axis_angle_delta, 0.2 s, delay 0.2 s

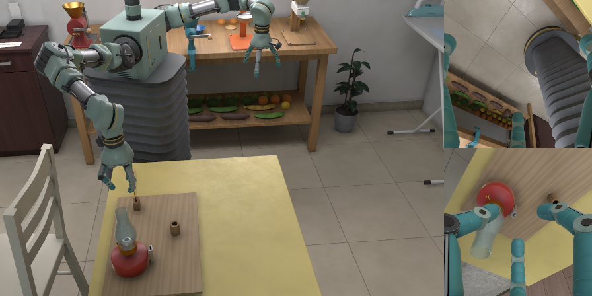R 259 -693 259, 4 0 -100, 86 50 4, 51, tips 0 -33 146, 29 17 147, -29 17 146. L 537 83 336, 0 0 -100, 0 -100 0, 142, tips 0 82 147, 71 -41 147, -71 -41 147. Base. Camera 821 -1618 1107, -21 79 -57, 97 25 -1

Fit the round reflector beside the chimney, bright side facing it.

right position: -3.4 9.7 -2.6; rotation: 0.24 -0.15 -0.96 6.3; thumb: 0.0 0.1 0.0; index: 0.0 0.0 0.0; middle: 0.0 0.0 0.0
left position: 0.0 0.0 0.0; rotation: -0.41 -0.90 0.10 0.1
base: 0.0 0.0 0.0
